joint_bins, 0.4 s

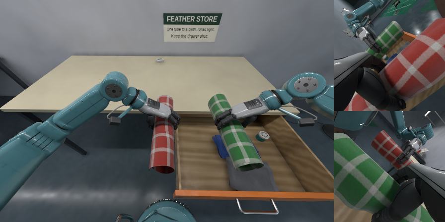R joints 66 71 -54 113 117 -69 -58, 424 -239 903, 0 15 -99, 0 99 15, 70, tips 15 0 124, 21 85 125, 4 85 126. L joints 66 30 -53 115 82 -74 -20, 424 12 903, 0 -14 -99, 1 99 -14, 69, tips 15 -5 124, 21 -89 125, 4 -90 125. Torso joints 218. Base. Head 0 49. Camera 185 0 1268, 66 0 -75, 0 -100 0

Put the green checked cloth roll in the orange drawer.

128 128 128 128 128 128 128 146 128 128 128 128 128 128 128 128 128 128 128 128 128 128 128 128 144 128 128 128 128 128 128 128 128 128 128 128 116 128 128 128
